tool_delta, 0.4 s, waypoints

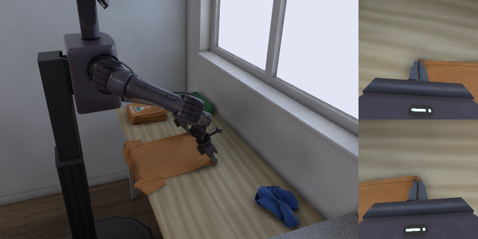R 158 864 1262, 38 91 16, 38 0 -93, 3. L 43 866 1544, 38 91 16, 38 1 -93, 2. Base. Camera 892, -1 45 89, 100 1 0

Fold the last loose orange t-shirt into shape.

R539499518500501500499 L539499518500502500500 B500500500
